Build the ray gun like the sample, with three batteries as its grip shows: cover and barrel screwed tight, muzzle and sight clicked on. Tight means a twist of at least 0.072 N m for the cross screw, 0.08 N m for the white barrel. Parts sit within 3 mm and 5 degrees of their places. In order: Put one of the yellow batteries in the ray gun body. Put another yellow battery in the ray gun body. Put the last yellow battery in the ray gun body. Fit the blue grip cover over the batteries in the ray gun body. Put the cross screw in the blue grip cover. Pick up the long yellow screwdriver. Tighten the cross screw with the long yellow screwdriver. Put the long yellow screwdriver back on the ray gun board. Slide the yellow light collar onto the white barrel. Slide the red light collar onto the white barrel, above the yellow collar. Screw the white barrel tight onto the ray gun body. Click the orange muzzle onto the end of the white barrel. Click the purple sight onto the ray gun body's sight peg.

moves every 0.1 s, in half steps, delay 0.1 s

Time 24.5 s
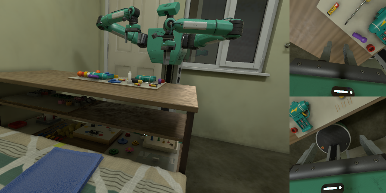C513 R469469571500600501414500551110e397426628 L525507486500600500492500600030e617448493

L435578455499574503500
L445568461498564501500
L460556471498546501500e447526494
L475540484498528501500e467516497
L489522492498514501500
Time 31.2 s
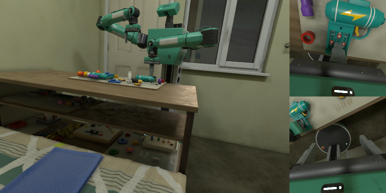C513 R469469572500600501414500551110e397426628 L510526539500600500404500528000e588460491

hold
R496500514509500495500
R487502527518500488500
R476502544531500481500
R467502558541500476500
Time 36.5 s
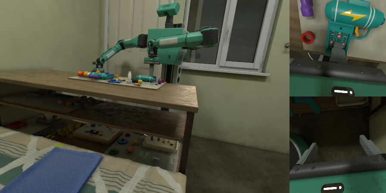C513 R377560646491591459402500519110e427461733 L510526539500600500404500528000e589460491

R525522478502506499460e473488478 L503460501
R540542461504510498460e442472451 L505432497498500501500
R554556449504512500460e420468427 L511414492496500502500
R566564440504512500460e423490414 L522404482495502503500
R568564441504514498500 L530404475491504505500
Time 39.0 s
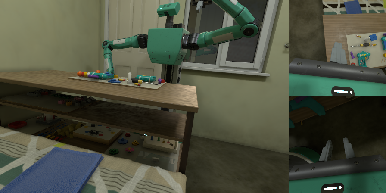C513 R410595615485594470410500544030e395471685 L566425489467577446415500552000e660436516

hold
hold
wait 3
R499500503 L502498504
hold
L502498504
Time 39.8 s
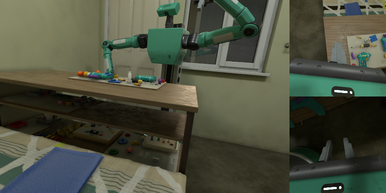C513 R410596615485594470410500544030e395471685 L567424489467577445415500552000e661436516

hold
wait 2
R501504502e499506498 L501504502e502500504
R501512502e499514498 L501512502e502508504
R500520500e500522500 L501520502e501520502
R500526500e500530500 L501526502e499530498
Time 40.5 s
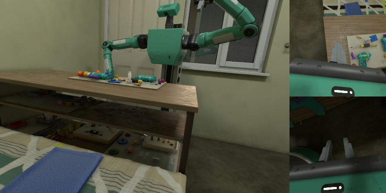C513 R410598616485594470410500544030e395474685 L567426489467577445414500552000e661438517

R501536502e500538500 L501536502e499538498
R503542501e499544498 L503542501e500544500
R500548500e500548496 L504548503e503548501
R500552500e498550492 L502552504e503548501
R501548502e499548494 L501548502e503546501
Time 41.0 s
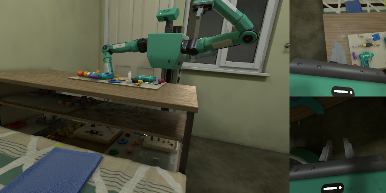C513 R410609615485594470410500544030e395485684 L567438489467577445415500552000e662449517

R500544500e499546498 L501544502e500546500
R500542500e500546500 L501542502e499546498
R500542500e500546500 L501542502e499546498
R501544502e500546500 L503544501e499546498
R501542502e499544498 L503542501e500544500
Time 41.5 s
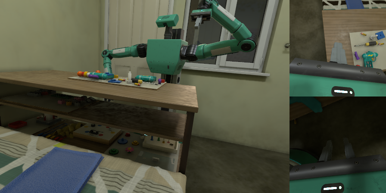C513 R410622615485594470410500544030e395498684 L567450489467577445415500552000e662462517

R501544502e499544498 L502544504e500546500
R500546500e499548498 L501546502e500546500
R500544500e500548500 L501544502e499546498
R500542500e500546500 L501542502e499546498
R501542502e500544500 L501542502e499546498
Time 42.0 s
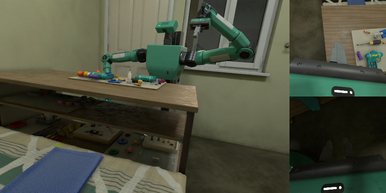C513 R410634615485594470410500544030e395510684 L567463489467577445415500552000e662474517

R501544502e499546498 L501544502e500546500
R500544500e499546498 L501544502e500546500
R502544499e499548498 L501546502e500548500
R500544500e500546500 L503544501e499548498
R500542500e500544500 L503542501e499546498
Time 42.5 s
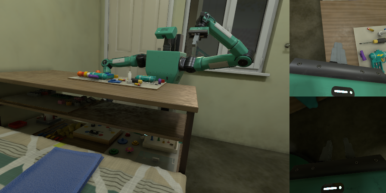C513 R410646615485594470410500544030e395522684 L567475489467577445415500552000e662486517

R501542502e500544500 L501540502e500544500
R501544502e499544498 L501544502e500544500
R500544500e499546498 L501544502e500546500
R500542500e500546500 L501544502e499546498
R501542502e500546500 L501542502e499546498
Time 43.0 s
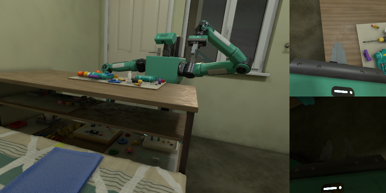C513 R410658615485594470410500544030e395534684 L567487489467577445415500552000e662498517

R500544500e500546500 L501544502e500546500
R502546499e499548498 L501544502e500546500
R500540500e500544500 L501540502e499544498
R500534500e500538504 L501534502e496542497
R500526500e500532504 L503526501e496534497
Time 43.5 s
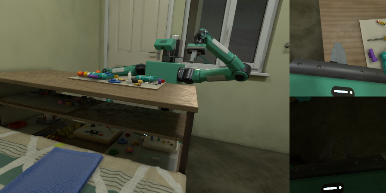C513 R410670615485594470410500544030e395546684 L567498489467577445415500552000e661510517

R501518502e501522502 L501518502e497522499
R501508502 L501510502e499512498
hold
hold
hold
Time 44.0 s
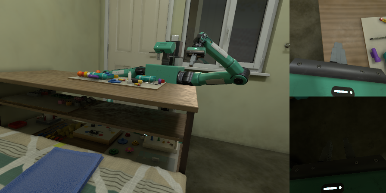C513 R410673616485594470410500544030e395548685 L567502489467577445415500552000e661513517

R511506487
R526512473500502500500
R544518454500506500500
R557524440500508500500
R568528428500508500500
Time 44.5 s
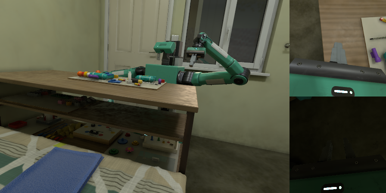C513 R416676608484594470412500547030e394556675 L567502489467577445414500552000e661513517

R572532423502508499500e504562405
R574532422502510499500e511562401
R575530419500510500500e519564404
R578532420500510500500e527564406
R574532422500510500500e533562408
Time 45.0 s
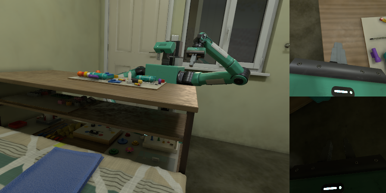C513 R435685588482594473416500554030e398573651 L567502489467577445415500552000e661513517

R575532419501508497500e541560410
R574530422501508497500e547556414
R574532422500508500500e553554416
R571532424500508500500e557552420
R566530433e557544432
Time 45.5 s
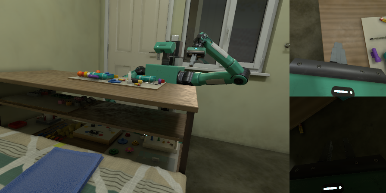C513 R455694567481595475420500560030e411588627 L567502489467577445414500552000e661513517

R558526440500504500500e555536441
R552528445e553534447
R552528448e555532450
R552528448e556528452
R550526449e558526456
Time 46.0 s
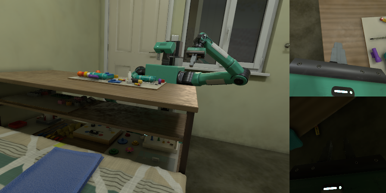C513 R470702551480595476422500563030e425597613 L567502489467577445414500552000e661513517

R550528449e561526456
R547528452e561524461
R538522461e551518468
R528514472499502498500
R515506485
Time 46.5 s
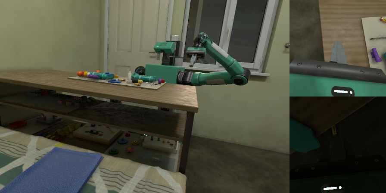C513 R481709539480595476422500563030e439602604 L567502489467577445414500552000e661513517

hold
hold
hold
hold
R495512498497498504497
R493524495492498506500
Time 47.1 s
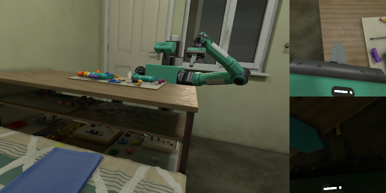C513 R482710537480595476422500563030e440603603 L567502489467577445415500552000e661513517

R492534493492500506500
R488548490494500506500
R484564486
R500502500500500500500e500500500
hold
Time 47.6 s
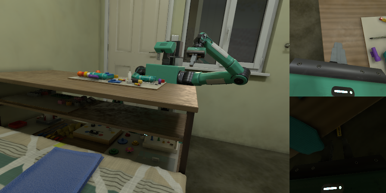C513 R482711537479593469422503562025e440604606 L567502490467577445415500552000e661513517

hold
R500502500502500504500
hold
R503502496
R500498500500500500500 L501496506
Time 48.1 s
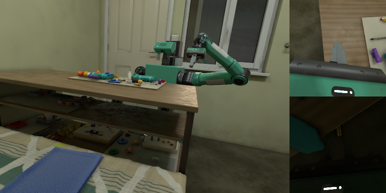C513 R482711537480593471421503562026e440604605 L567502488467577445414500552000e661513516

R500500500498500501500
R500500500498500501497 L499500503
hold
hold
hold
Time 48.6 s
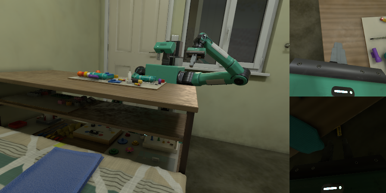C513 R482711537480593470421503562024e440604606 L567502489467577445414500552000e661513517

R498500501501502502500
R496500505
R495498507499500503500
R494496510
R497494511500496500500
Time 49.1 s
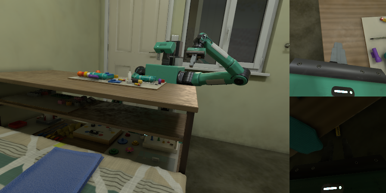C513 R481710538478593470422502562024e439604607 L567502489467577445415500552000e661513517

R496494509500490500500
R495498507499484503500
R495502507497480504500
R497504506497476504500
R497502506497476504500
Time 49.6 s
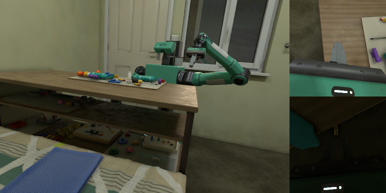C513 R480711541481592466413501549024e436603608 L567502489467577445415500552000e661513517

R497502506497476504500
R496504509497480504500e489492497
R497506506497484504500
R499508503496490502500
R500508500496494502500
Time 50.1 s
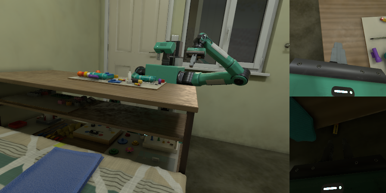C513 R480712542485591461406499534024e434602608 L567502489467577445414500552000e661513517

R499510503496496502500
R501510502496498502500
R500510500496500500500
R502510499496500500500
R500510500496500502500
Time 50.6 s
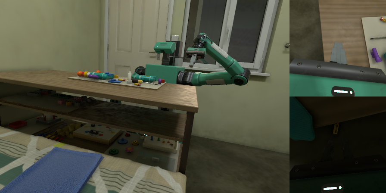C513 R480715542484589458405499533024e436604610 L567502489467577445415500552000e661513517

R499510498496500502500
R499508498494500501500
R499508498494500501500
R498508496495500503500
R499508494495500503500
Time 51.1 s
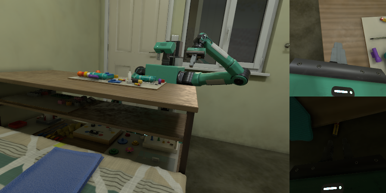C513 R479718541483587454405498533024e438606611 L567502489467577445415500552000e661513517

R500508496494500501500
R500508496494500501500
R500508496494500501500
R499508494494500501500
R499508494495500503500
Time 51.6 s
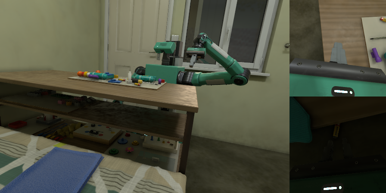C513 R479720540481584449406499533024e441609612 L567502489467577445415500552000e661513517

R500508496496500502500
R499508494496500502500
R497508495496500500500
R499508494496500500500
R499506494496500502500
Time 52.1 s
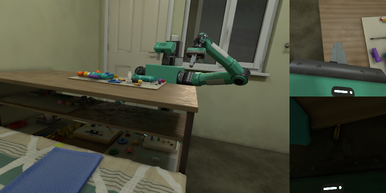C513 R479723538480582447406499533024e444611613 L567502489467577445415500552000e661513517

R501506493496500502500
R499508494
R499508494496500502500
R498506492
R499506494497500499500e510502493
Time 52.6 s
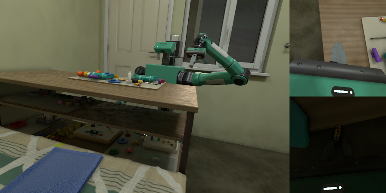C513 R479725537479581445406498533024e447613612 L567502489467577445415500552000e661513517

R498506492497500499500
R499508494
R500508496498500501500
R498508496
R499510498
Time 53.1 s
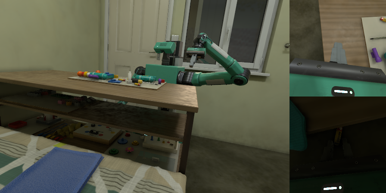C513 R478727535479580443406499533023e450613611 L567502489467577445415500552000e661513517

R500498500
R499498498
hold
hold
hold
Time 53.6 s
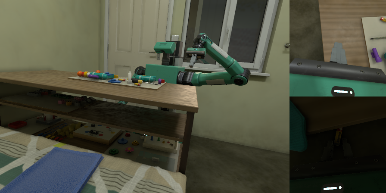C513 R478727535479580443406499533024e449614611 L567502489467577445415500552000e661513517

hold
hold
R500498496
R498498492
R501498502
R501498506
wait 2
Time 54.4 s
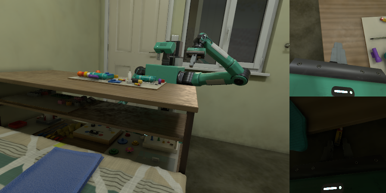C513 R478727535479580443406499533024e450614612 L567502489467577445415500552000e661513517

hold
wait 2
R500496500496498500500
R501492497491498500500
R499494494491500500500
R497496490494500501500
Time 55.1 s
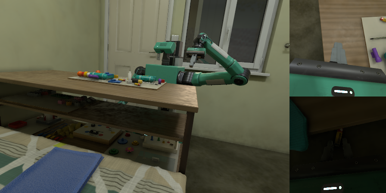C513 R478726534479577440405500532024e449614613 L567502489467577445415500552000e661513517

R495500491
R496504493496500500500
hold
hold
hold
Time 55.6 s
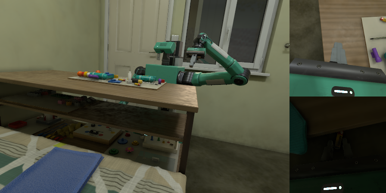C513 R477727532479575438405500532024e451615613 L567502489467577445415500552000e661513517

hold
hold
hold
R499498498
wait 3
R500498500500500500496
hold
R500498500500500500496
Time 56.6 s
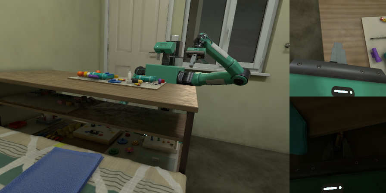C513 R477727532479575438405500532020e451615613 L567502489467577445415500552000e661513517

hold
R500498500500500500496
hold
R500498500500500500496
hold
R499496503
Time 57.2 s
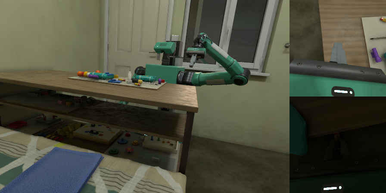C513 R477727532479576438405500532013e451615613 L567502489467577445415500552000e661513517

R499490507
R492488515
R483492523
R473496530
R471496531e469492519
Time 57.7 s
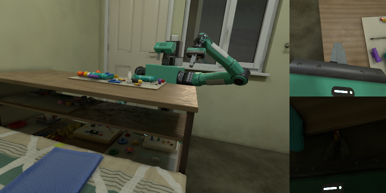C513 R474725537479576438405500532013e445614616 L567502489467577445415500552000e661513517

R464496535e466490521
R458498536e464490526
R452500541e462490531
R448498543e461488532
R444498543e461488534
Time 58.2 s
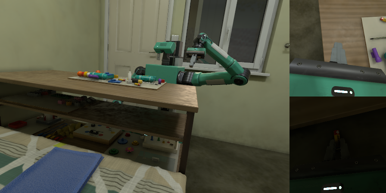C513 R463725547479576438405500532013e435611624 L567502489467577445415500552000e661513517

R446500542e464488535
R444500543e465488537
R444498543e467486536
R448498539e472486533
R460498530e479490525
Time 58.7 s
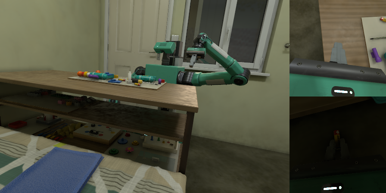C513 R448725558479576438405500532013e426607633 L567502489467577445415500552000e661513517

R474500519
R489500508
hold
R500498500
hold
R500500500
R500504500
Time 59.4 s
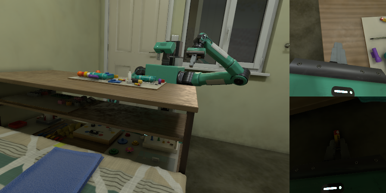C513 R445725561479576438405500532013e425607635 L567502489467577445415500552000e661513517

R500508500
R500508500
R500508500
R501508502
R500498500
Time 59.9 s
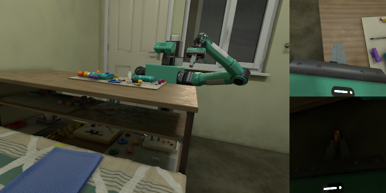C513 R445727561479575438405500532013e426608635 L567502489467577445415500552000e661513517

hold
hold
hold
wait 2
R501498502500500500511
hold
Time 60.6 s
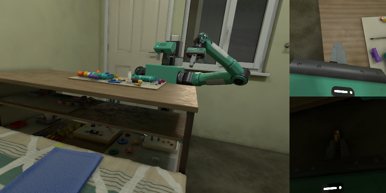C513 R445727561479576438405500532017e426608635 L567502489467577445415500552000e661513517

hold
R500496500502500499500
R500492500506500499500
R499492498514500497500
R499496494521500493500
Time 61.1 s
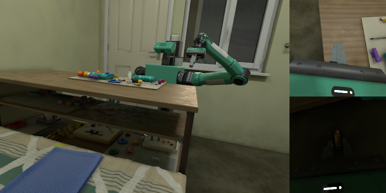C513 R445726561479578441405500532024e424606633 L567502489467577445415500552000e661513517

R499500494527500490500
R500502496531500490500e489462431
R498502496533500489500
R497500495533500489500
R495500496533500489500e509462427
